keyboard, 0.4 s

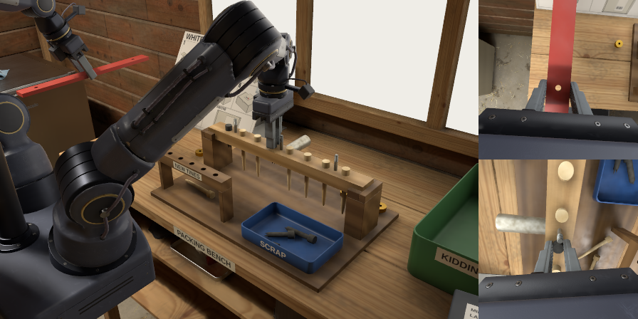R 63 502 994, 0 100 1, -55 1 -83, 16. L -437 398 1248, 29 91 31, 72 0 -69, 36. Base. Camera 1492, -2 48 88, 100 4 0

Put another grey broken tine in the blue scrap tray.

R> r37 x8 L> x12
